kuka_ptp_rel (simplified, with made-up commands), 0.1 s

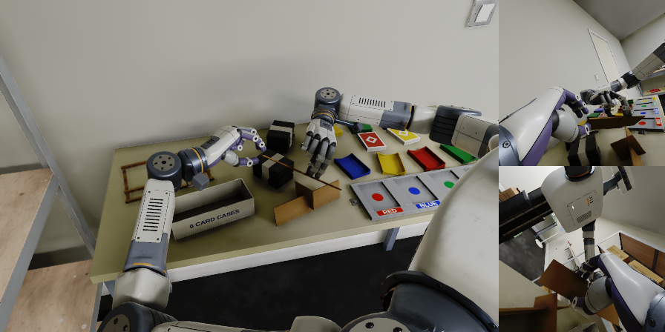R joints 57 47 -60 83 147 -93 -112, 460 -142 133, -16 70 -70, -65 46 60, 39, tips 15 19 124, 24 72 125, 6 75 125, -10 42 56, -22 41 51. L joints 59 29 -56 81 140 -55 -59, 547 -33 198, -23 -76 -60, -18 64 -74, 17, tips 15 -31 124, 24 -63 125, 7 -63 125, -10 -40 66, -21 -39 59. Torso joints 684. Base. Camera 69 378 671, 60 -49 -63, -65 -76 -3

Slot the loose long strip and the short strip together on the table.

R: PTP_REL {A1 0.16, A2 -0.30, A3 -0.08, A4 -0.60, A5 0.02, A6 -0.65, A7 -0.03}
R: GRIP(24.6)
L: PTP_REL {A1 0.02, A2 -0.06, A3 -0.02, A4 -0.10, A5 0.00, A6 -0.03, A7 -0.02}
L: GRIP(17.0)
